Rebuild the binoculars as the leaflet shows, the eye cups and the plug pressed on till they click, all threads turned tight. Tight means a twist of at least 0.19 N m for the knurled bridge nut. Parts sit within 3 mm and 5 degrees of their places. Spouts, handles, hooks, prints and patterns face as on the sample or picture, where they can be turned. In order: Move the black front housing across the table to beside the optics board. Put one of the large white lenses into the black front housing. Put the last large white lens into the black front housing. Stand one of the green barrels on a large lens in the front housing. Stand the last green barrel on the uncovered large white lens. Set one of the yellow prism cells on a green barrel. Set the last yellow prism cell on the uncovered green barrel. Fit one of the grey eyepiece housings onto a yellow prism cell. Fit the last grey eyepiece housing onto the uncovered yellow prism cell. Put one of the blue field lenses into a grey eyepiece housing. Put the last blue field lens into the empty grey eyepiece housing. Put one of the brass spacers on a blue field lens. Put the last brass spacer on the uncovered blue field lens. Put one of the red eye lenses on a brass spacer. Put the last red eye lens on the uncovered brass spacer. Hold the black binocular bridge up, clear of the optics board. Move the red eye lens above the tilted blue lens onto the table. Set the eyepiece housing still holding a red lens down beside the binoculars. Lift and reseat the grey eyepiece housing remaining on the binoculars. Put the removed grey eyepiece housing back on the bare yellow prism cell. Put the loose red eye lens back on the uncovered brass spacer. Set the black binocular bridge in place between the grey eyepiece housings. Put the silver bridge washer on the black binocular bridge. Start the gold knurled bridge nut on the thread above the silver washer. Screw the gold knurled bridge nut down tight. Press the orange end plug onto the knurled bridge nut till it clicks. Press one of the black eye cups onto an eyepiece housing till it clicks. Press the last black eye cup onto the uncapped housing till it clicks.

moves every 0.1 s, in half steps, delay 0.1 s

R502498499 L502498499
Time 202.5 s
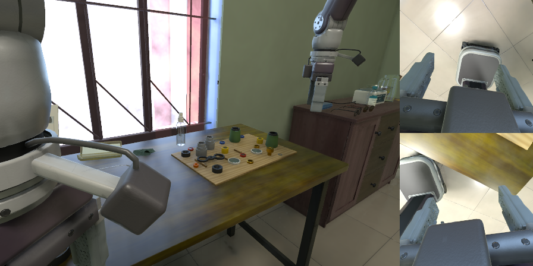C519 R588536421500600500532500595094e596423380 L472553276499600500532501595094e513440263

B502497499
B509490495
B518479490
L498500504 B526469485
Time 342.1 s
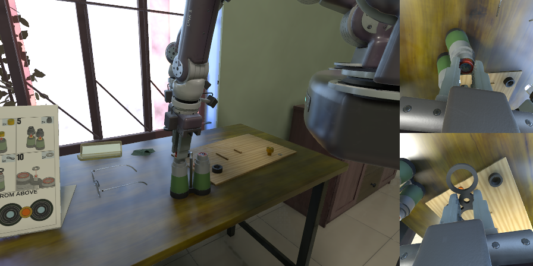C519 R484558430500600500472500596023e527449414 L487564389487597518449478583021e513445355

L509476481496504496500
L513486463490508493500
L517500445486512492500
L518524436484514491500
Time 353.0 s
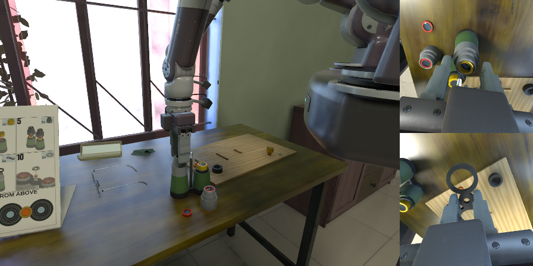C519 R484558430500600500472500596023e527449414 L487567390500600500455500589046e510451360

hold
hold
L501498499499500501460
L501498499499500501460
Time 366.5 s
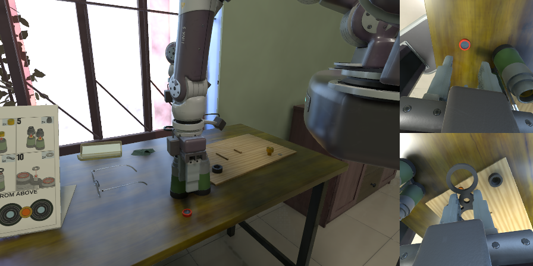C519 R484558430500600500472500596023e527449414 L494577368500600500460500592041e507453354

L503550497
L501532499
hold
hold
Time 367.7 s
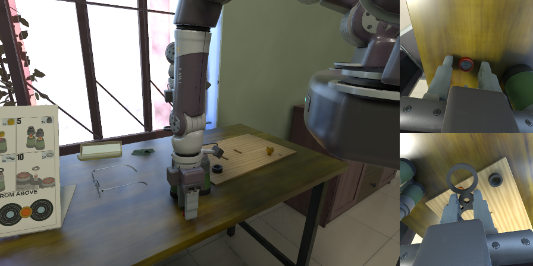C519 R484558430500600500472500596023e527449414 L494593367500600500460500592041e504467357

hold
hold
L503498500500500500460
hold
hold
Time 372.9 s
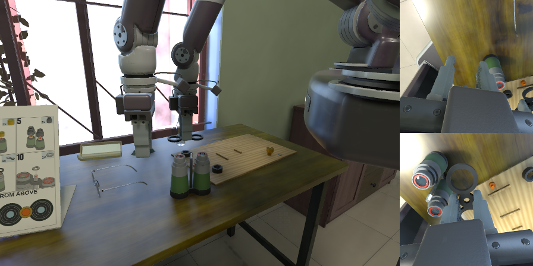C519 R491559406500600501472499596023e528443400 L469551360500600501491499600035e502436338

R520502440 L444472410499526501500
R514504461 L447474416499524501500
R508506480 L450476421499522501500
R504504493 L456480433499520501500
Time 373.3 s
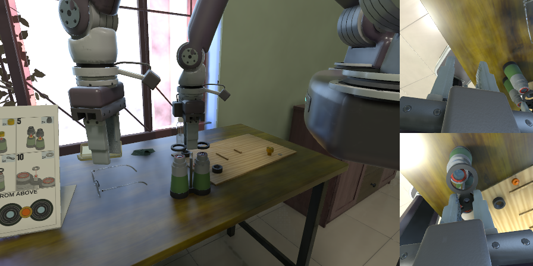C519 R495560393500600500472500596023e528441391 L457546342500600501509499600035e497433326

L465482446499516501500
L479488464497510500500
R504498501 L488490478497506500500
L495494490
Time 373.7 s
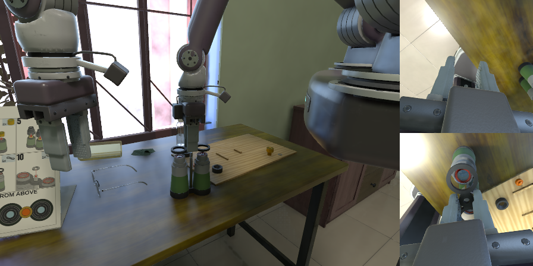C519 R495561392500600500472500596023e528442391 L450542330500600500521500598035e495433319

hold
L503498500500500500500
hold
hold
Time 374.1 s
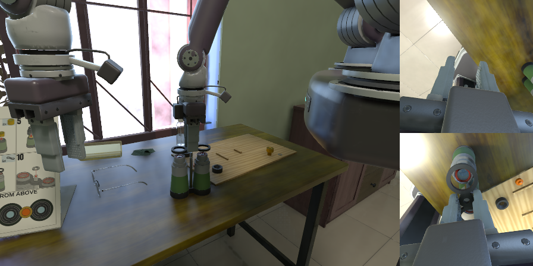C519 R495561392500600500472500596023e528442391 L449542329500600500522500598035e494433319

hold
hold
L503498503
R503498503 L504498504
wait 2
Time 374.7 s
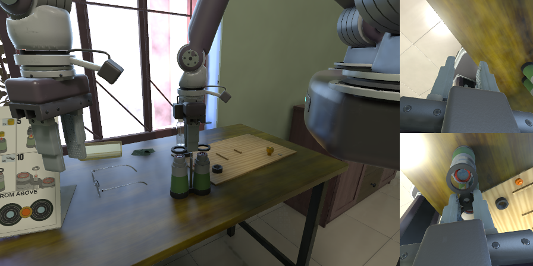C519 R495561392500600500472500596023e528442391 L449542329500600500522500598035e494433319

hold
R503504500
R503512500
R500516500
R500516500
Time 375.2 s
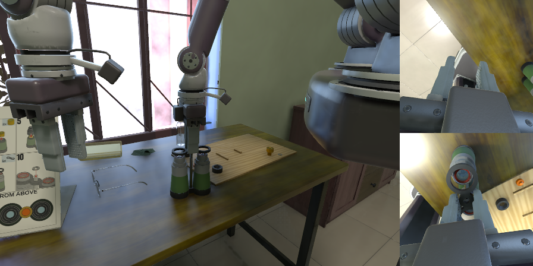C519 R495563392501600500472500596023e527443391 L449542329500600500522500598035e494433319

R501518501
R504522501
R503518500
R503514500500500500513
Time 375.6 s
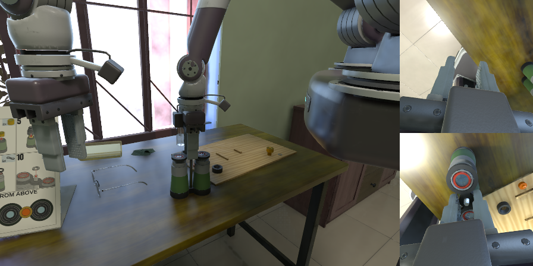C519 R495567392501600500472500596023e526446391 L449542329500600500522500598035e494433319

hold
hold
hold
R503496500
R501486501
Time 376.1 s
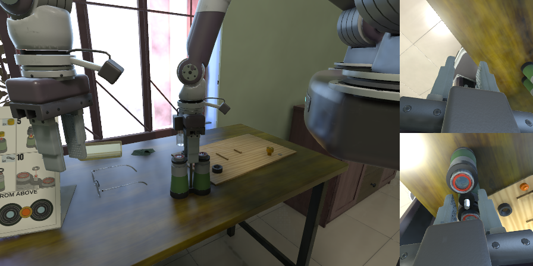C519 R495568392501600500472500596036e525448391 L449542329500600500522500598035e494433319

R507474504
R522456515
R542446531
R563454547
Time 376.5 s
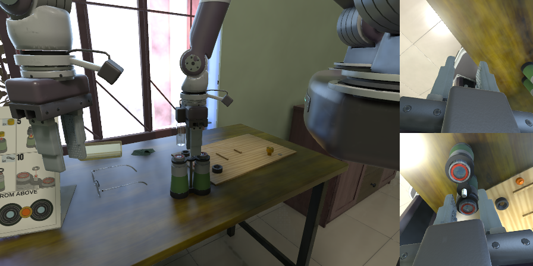C519 R498562394500600500472500596036e527443392 L449542329500600500522500598035e494433319

R579474559500500500489
R589498566500500500500
R589518568
R589528566
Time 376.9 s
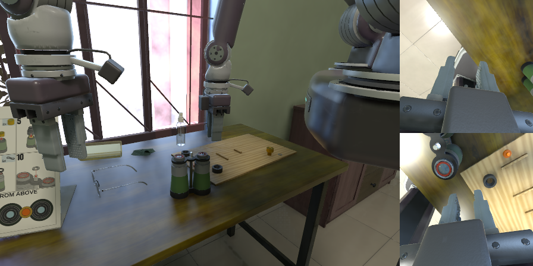C519 R514558406500600500472500596025e535435400 L449542329500600500522500598035e494433319

R588530564
R588528564
R589530566
R588528564
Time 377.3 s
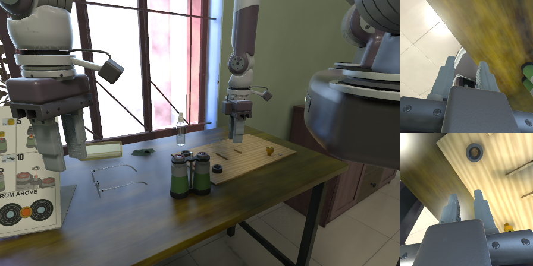C519 R531564420500600500472500596025e539437414 L449542329500600500522500598035e494433319

R585528564500500500500
R585528564
R588530564
R586530566
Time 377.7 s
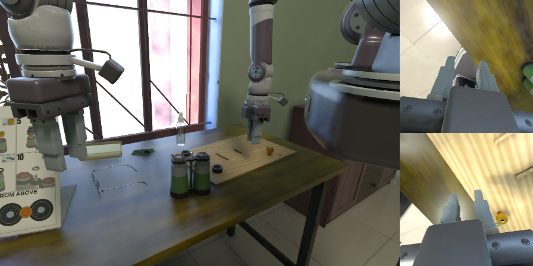C519 R549571433499600499472501596025e549443430 L449542329500600500522500598035e494433319

R585530564
R586528563
R586528563
R585530561
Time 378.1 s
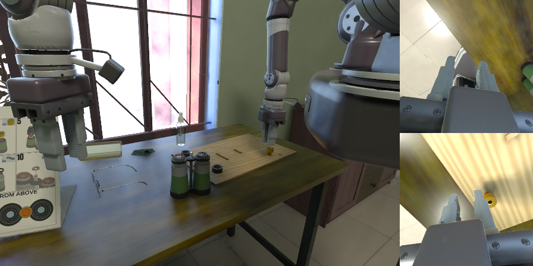C519 R567577447499600499472500596025e565449446 L449542329500600500522500598035e494433319

R576530556
R557536544
R537542528
R519536512
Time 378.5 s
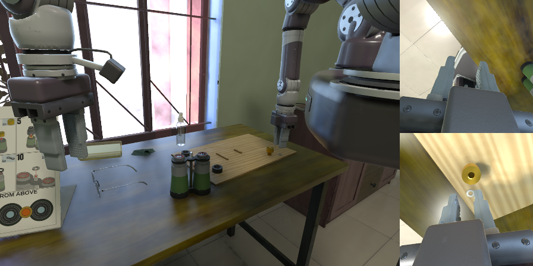C519 R581584458500600500472500596025e580456455 L449542329500600500522500598035e494433319

R507524504
R501512499
hold
hold
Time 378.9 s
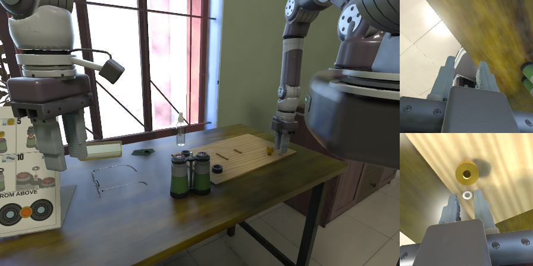C519 R582589459500600500472500596025e583462457 L449542329500600500522500598035e494433319

hold
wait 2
R500498497
hold
hold
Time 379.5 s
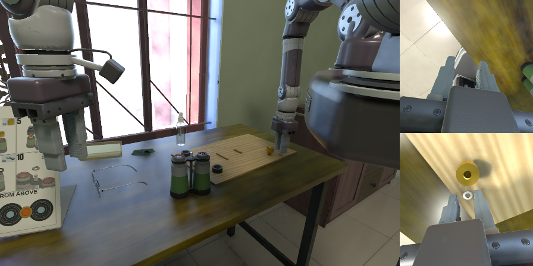C519 R582589458500600500472500596025e582462457 L449542329500600500522500598035e494433319

hold
R501504501
R503510503
R504514501
R504516501
